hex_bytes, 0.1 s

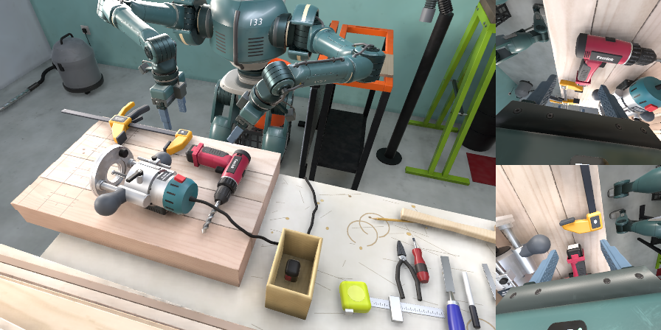R -217 578 791, 2 100 0, 34 0 94, 80. L -27 569 720, -45 87 20, -40 0 -91, 80. Camera 803, 0 70 71, 100 1 0

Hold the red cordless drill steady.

7FF800800800800800467801800800800800800467
